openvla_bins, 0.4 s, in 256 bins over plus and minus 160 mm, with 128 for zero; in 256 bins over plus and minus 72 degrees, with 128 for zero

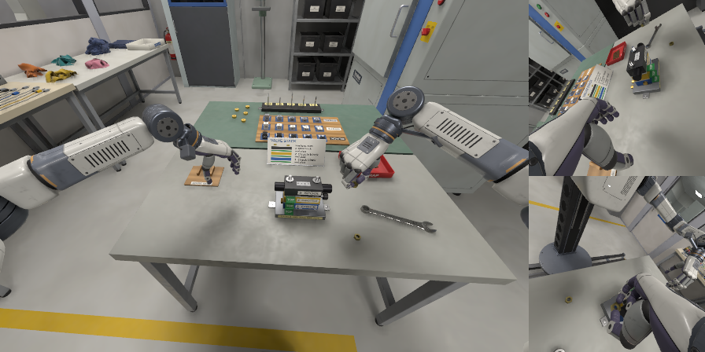R 244 26 542, 0 73 68, -87 34 -36, 5, tips 18 32 106, 18 60 108, 6 45 63, -10 43 56, -22 42 51. L -125 -4 596, 0 73 68, -85 36 -38, 71, tips 15 -4 125, 21 -89 126, 4 -89 126, -12 -90 122, -28 -92 108. Base. Head -2 43. Camera 532, 0 -73 -68

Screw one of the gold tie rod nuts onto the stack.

75 111 133 127 91 94 0 128 128 128 128 128 128 128 128 128 128 128 128 128 128 128 128 128 128 128 128 128 189 128 128 128 128 128 128 128 128 128 128 128 128 128 128 128 128 128 128 128 128
